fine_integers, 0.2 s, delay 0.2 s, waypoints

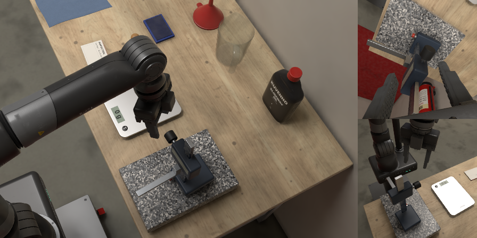R 480 12 1245, 8 -18 -98, 71 70 -7, 60. Camera 280 -366 2144, 24 36 -90, 89 -46 5
47995,1242,124473,11427,27685,-2025,6042

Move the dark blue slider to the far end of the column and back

50438,2523,121438,16939,23574,-2970,5142
